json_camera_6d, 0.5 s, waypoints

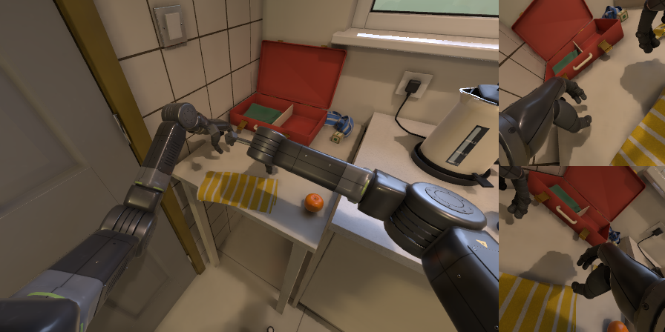R 77 -3 656, 5 62 79, 42 -73 54, 35, tips 15 21 124, 24 72 125, 6 72 125, -10 40 67, -21 39 60. L -87 -71 734, 14 65 75, -59 66 -47, 34, tips 15 -22 124, 24 -72 125, 6 -72 125, -9 -40 66, -22 -39 60. Base. Head 13 38. Camera 1337, -2 -73 -68
{"right": {"position": [0.077, -0.003, 0.656], "rotation": [-0.908, -0.299, 0.293, 0.415, -0.729, 0.544], "gripper": 0.035, "thumb": [0.015, 0.021, 0.124], "index": [0.024, 0.072, 0.125], "middle": [0.006, 0.072, 0.125], "ring": [-0.010, 0.040, 0.067], "little": [-0.021, 0.039, 0.060]}, "left": {"position": [-0.087, -0.071, 0.734], "rotation": [0.794, 0.379, -0.475, -0.592, 0.658, -0.466], "gripper": 0.034, "thumb": [0.015, -0.022, 0.124], "index": [0.024, -0.072, 0.125], "middle": [0.006, -0.072, 0.125], "ring": [-0.009, -0.040, 0.066], "little": [-0.022, -0.039, 0.060]}, "base": [0.000, 0.000, 0.000], "head": [0.229, 0.663]}

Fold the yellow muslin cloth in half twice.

{"right": {"position": [0.076, -0.004, 0.638], "rotation": [-0.909, -0.298, 0.293, 0.415, -0.729, 0.544], "gripper": 0.035, "thumb": [0.015, 0.022, 0.124], "index": [0.024, 0.073, 0.125], "middle": [0.006, 0.071, 0.125], "ring": [-0.010, 0.040, 0.066], "little": [-0.021, 0.039, 0.059]}, "left": {"position": [-0.096, -0.075, 0.720], "rotation": [0.794, 0.375, -0.478, -0.591, 0.662, -0.461], "gripper": 0.034, "thumb": [0.015, -0.022, 0.124], "index": [0.023, -0.072, 0.125], "middle": [0.006, -0.071, 0.125], "ring": [-0.009, -0.040, 0.067], "little": [-0.021, -0.039, 0.060]}, "base": [0.000, 0.000, 0.000], "head": [0.228, 0.666]}
